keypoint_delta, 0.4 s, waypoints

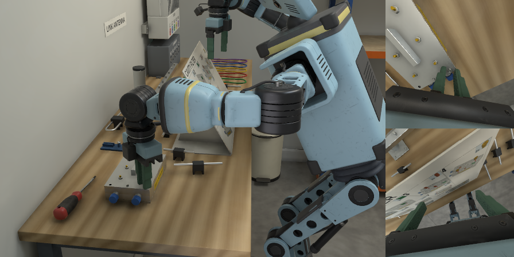R 85 334 1401, 0 100 0, 43 0 90, 110. L -124 528 856, 0 100 0, 59 0 -81, 17. Base. Camera 1468, 0 41 91, 100 1 0

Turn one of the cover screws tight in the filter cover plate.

R500500500 L500502500516500531485500468 B500500500
